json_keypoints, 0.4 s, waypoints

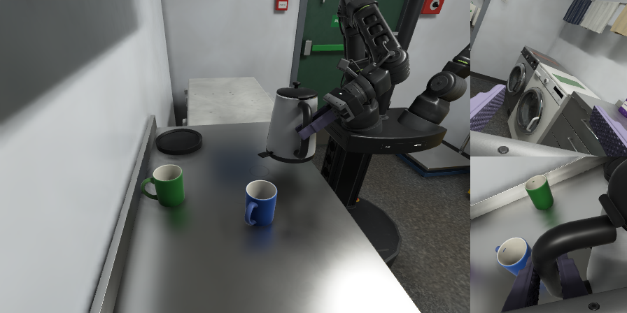R 413 -571 202, 0 -78 -62, -99 9 -12, 23. L 522 213 183, 86 -50 -7, -46 -84 28, 110. Camera 998 -845 513, -83 13 -53, 15 99 1
{"right": {"points": [412.3, -477.3, 276.4, 434.0, -573.4, 204.5, 391.3, -569.3, 199.2]}, "left": {"points": [418.1, 272.4, 191.7, 491.8, 157.9, 201.3, 551.8, 267.3, 164.9]}}

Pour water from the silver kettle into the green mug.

{"right": {"points": [480.5, -455.0, 320.7, 510.4, -548.2, 250.6, 491.1, -548.2, 245.2]}, "left": {"points": [417.5, 272.8, 191.6, 491.1, 158.3, 201.4, 551.3, 267.6, 165.0]}}
